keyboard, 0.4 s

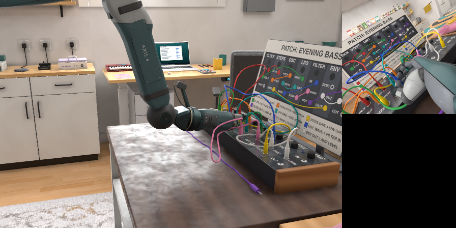R 175 292 955, 50 27 82, 85 5 -53, 0, tips 17 37 105, 22 55 108, 6 45 62. Camera 1188, 0 28 96, 100 1 0

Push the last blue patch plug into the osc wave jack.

> d2 f2 s5 k9 q2 j2
